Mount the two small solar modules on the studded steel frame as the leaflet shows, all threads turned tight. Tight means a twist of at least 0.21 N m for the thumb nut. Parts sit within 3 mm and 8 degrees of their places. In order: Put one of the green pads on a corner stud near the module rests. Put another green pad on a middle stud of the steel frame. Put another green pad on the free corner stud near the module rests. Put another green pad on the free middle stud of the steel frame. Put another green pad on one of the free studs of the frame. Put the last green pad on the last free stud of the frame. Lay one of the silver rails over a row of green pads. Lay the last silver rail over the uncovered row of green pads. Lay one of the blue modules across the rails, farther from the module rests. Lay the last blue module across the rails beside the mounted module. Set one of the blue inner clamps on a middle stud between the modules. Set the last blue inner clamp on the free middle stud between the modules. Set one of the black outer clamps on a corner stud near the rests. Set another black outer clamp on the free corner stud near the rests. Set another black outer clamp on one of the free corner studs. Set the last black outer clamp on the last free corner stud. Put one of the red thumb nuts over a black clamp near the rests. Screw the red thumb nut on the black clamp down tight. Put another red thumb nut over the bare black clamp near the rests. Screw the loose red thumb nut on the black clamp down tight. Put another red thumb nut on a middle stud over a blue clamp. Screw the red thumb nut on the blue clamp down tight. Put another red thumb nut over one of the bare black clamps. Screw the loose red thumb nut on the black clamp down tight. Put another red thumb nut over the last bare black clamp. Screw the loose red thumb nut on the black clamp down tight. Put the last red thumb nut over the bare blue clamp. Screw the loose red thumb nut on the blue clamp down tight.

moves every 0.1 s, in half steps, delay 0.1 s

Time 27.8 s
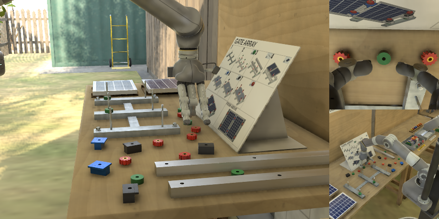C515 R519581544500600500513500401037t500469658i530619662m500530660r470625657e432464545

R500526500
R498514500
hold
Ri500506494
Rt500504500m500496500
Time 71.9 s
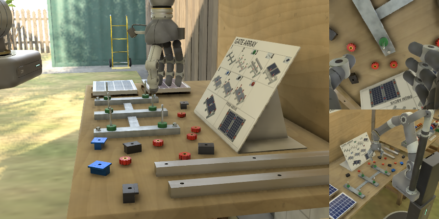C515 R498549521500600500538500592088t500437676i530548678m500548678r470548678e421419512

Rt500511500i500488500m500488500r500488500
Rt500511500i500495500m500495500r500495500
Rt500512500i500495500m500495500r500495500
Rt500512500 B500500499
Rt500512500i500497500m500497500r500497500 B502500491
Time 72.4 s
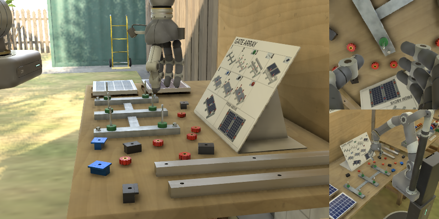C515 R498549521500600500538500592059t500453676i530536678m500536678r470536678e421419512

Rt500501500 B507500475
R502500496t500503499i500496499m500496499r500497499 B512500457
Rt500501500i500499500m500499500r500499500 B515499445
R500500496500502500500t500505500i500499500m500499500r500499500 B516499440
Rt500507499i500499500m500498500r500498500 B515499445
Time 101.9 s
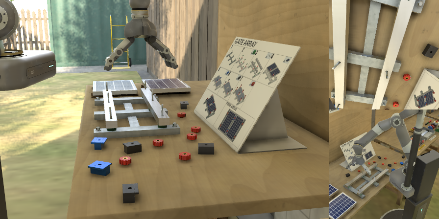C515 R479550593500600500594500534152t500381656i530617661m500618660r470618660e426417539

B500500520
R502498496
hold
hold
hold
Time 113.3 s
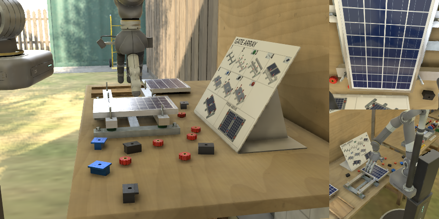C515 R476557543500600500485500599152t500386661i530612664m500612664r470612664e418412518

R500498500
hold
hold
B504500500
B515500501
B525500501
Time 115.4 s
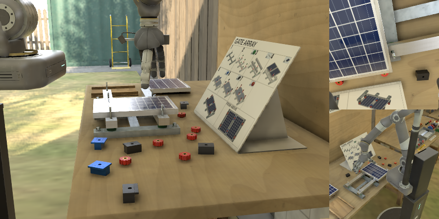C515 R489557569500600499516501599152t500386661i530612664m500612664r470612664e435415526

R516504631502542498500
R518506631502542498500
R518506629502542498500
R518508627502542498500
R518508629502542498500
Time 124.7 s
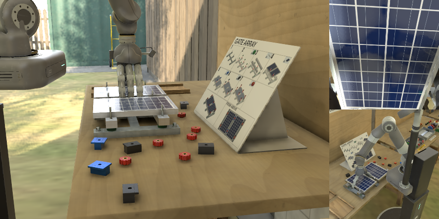C515 R468571595500600499515499401152t500392666i530607668m500607668r470607667e427420559

R500492500488500497500t500499499
R500492500486500496500
R500494502488500499500
hold
hold
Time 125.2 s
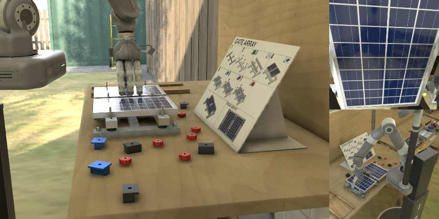C515 R468570595502599490515490402152t500391665i530607668m500607667r470608667e424421563

Rr500499500
hold
R500500496
R501500490
R502498486
R501498488
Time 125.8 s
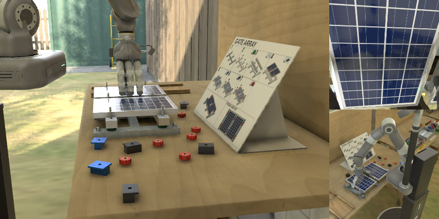C515 R468570594501599490515490402152t500390665i530607668m500607667r470606667e424421563

hold
Rt500501501
R500494500
R500486504
R500472504502500500500
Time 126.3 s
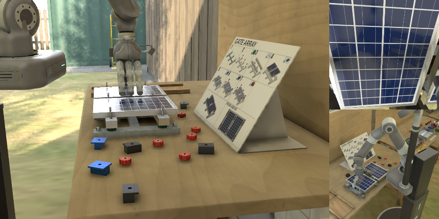C515 R468569593501599490515490402152t500390665i530607668m500607667r470606667e423420562

R500454500508500501500
R501446494512500501500
R501454492514500502500
R500470496510500503500
R500488500504500502500
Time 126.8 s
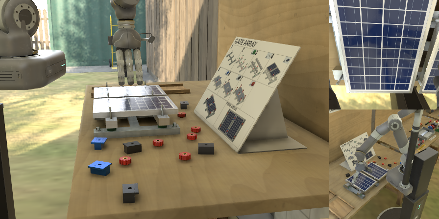C515 R469557593501600499515499401152t500391665i530607668m500607667r470607667e418414550

R500498500
hold
hold
Rt500501501i500501499m500500501r500502500
Rt500505503i500506497m500496503r500506498
Rt500511507i500508496m500489507r500511495
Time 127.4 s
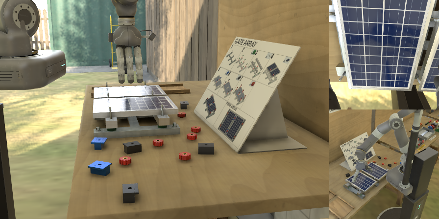C515 R469556593500600500515500401152t500391666i530607667m500607668r470608667e418414550

Rt500514509i500511494m500486509r500510494
Rt500512508i500512492m500488508r500511492
Ri500509494
Ri500506496m500496502
Rr500501500
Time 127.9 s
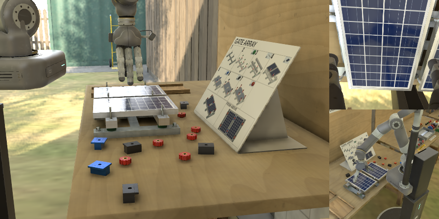C515 R468556593500600500515500401152t500405675i530624658m500592678r470623657e418414550

Rr500501500
R500494500t500509500m500492500
R500482500t500513500m500488500
R500480500m500489499
Rt500509499m500489499
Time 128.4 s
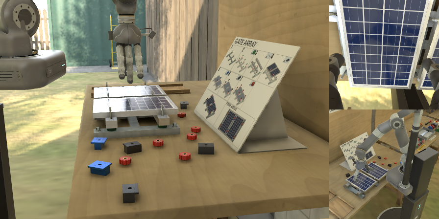C515 R469554593500600500515500401140t500417677i530625657m500580678r470625657e417413549

Rt500507499m500489500
Rt500507499m500487500
Rt500507499m500487500
Rt500507500m500488500
Rt500508500m500487500
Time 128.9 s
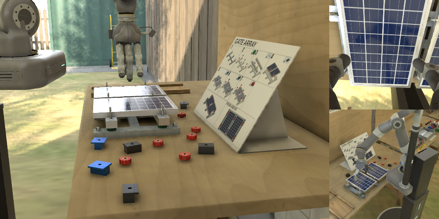C515 R469553593500600500515500401110t500428676i530625657m500562678r470625657e417413548

Rt500509500m500487500
Rt500509500m500488500
Rt500510500m500488500
Rt500510500m500488500
Rt500510500m500495500
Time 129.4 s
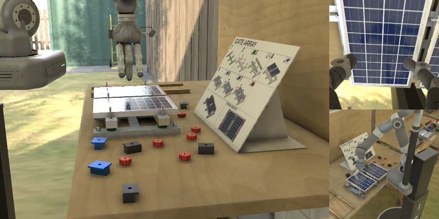C515 R469553593500600500515500401080t500440676i530625657m500543678r470625657e417413548

Rt500510500m500495500 B499500500
Rt500511500 B490500500
Rt500512500 B476500500
Rt500512500m500499500 B466500500
Rt500505499i500498501m500490498r500499501 B466500501
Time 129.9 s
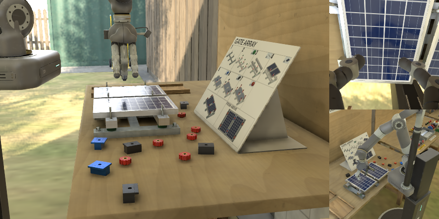C515 R462554593500600500515500401058t500455676i530625657m500537678r470625657e412413548

Rt500502500i500499500m500499500r500499500 B477500501
Rt500503500i500501499m500502500
Rm500505501r500502498
Rt500502500
hold
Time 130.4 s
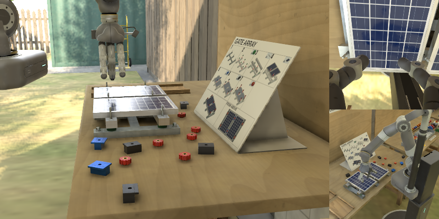C515 R454553593500600500515500401052t500461676i530625656m500536678r470621660e402413549

hold
hold
R502500482500496500500
R503500460500492500500
R504500428500486500500
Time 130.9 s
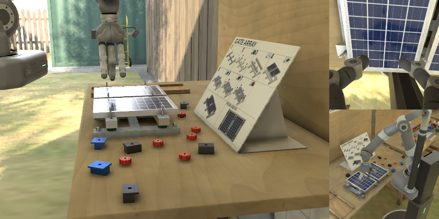C515 R454553591500600499517499402052t500461676i530625656m500536678r470623659e402412548

R505500400500482500500
R505502382500478500500
R508502376500476500500
R506504376500476500500
R506506374498476500500
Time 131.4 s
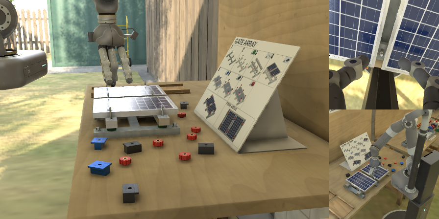C515 R456554561500600501537501407052t500461676i530625656m500536678r470623659e399409535

R506508374498476500500
R508510374498476500500
R508510374498476500500
R508512374498476500500
R508514374496476502500
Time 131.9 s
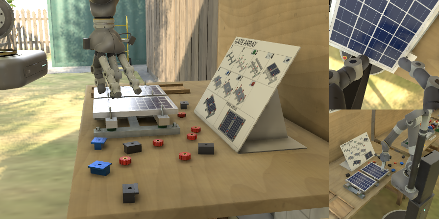C515 R458556526500600501557501418052t500461676i530625656m500536678r470623659e398408526

R510514376496476502500
R510516376498474500500
R508518374498476500500
R508520374498476500500
R508520376498476500500
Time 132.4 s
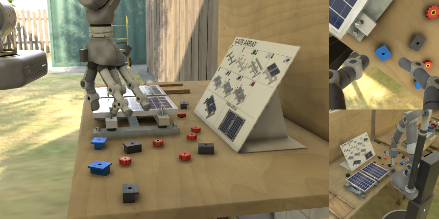C515 R460561492500600501575501434052t500461676i530625656m500536678r470623659e409411520

R508520376498476500500
R506522378498476500500
R505522382498476500500
R506522394498478498500
R505516422498484498500
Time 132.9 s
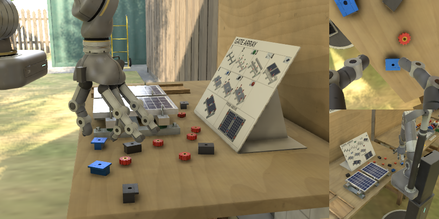C515 R462567458499600501588501453052t500461676i530625656m500536678r470623658e423418505

R503508454498490500500
R502502480
hold
R500500500
hold
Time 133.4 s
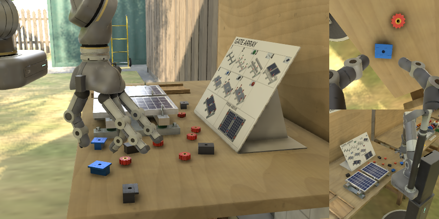C515 R462569449499600500591501459052t500461676i530625656m500536678r470623658e426422497

R500502502
R500514502
R500528500
R500542500
R498550500
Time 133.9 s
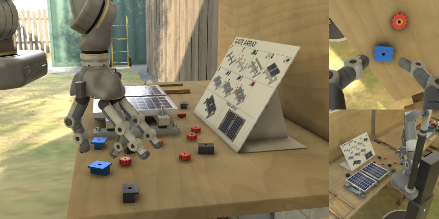C515 R462573449499600500591501459052t500461676i530625656m500536678r470623658e428423496

R498542500
R500528500
R500512500
hold
hold
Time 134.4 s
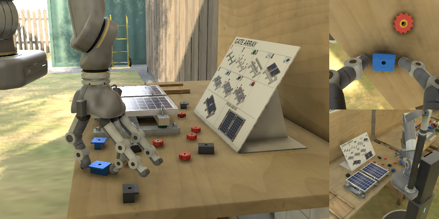C515 R462581449500600500591500459052t500461676i530625656m500536678r470623658e433428491

Rt500508500m500492500r500502498
Rt500512500m500488500
Rt500504500m500497500
Rt500504500i500496503m500495499r500500499
Rt500503499i500493506m500494498r500497503
Rt500504499i500493506r500496504
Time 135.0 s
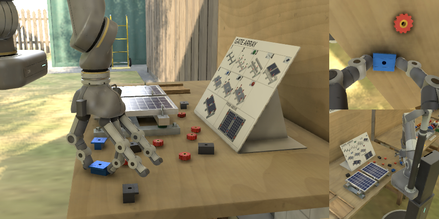C515 R462581449500600500591500459038t500468676i530624657m500530678r470622660e433428491

Rt500504499i500492506r500496503
Ri500492506r500496503
Ri500492506
Ri500492505r500501499
hold
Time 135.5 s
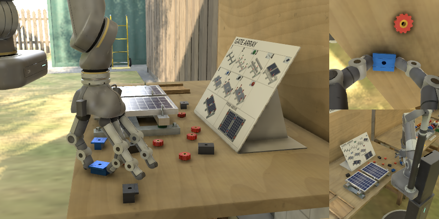C515 R462581449500600500591500459036t500469676i530612667m500528678r470612667e433428491

R500496500
R500490500i500498501r500503498
R500476502
R500456502
R505442525500498498500
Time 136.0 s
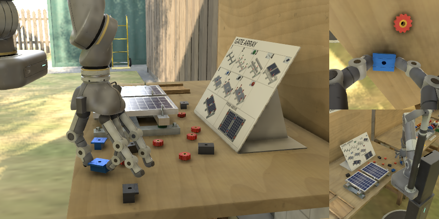C515 R462579449500600500591500459036t500469676i530606671m500528678r470612667e432426493

R515440564500492500500
R523446597500486500500
R528456612500484500500
R527464616500484502500
R529466618500484502500
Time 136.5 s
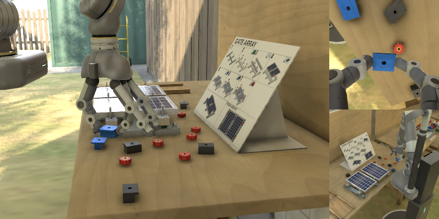C515 R467564468501600500594499467036t500469676i530605671m500528678r470614666e421416508

R529470620502484500500
R529474620502484500500
R529478620502484500500
R529484620502484500500
R528488622502484500500
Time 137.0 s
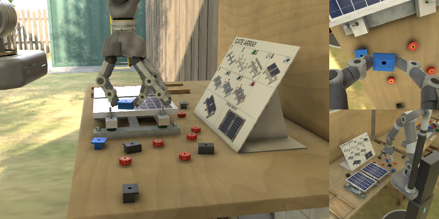C515 R474556502500600499598500482036t500469676i530605671m500528678r470614666e413412521

R528490622502484500500
R530492622500482500500e511506542
R528496622500482500500
R528498622502484500500
R528500622502484500500
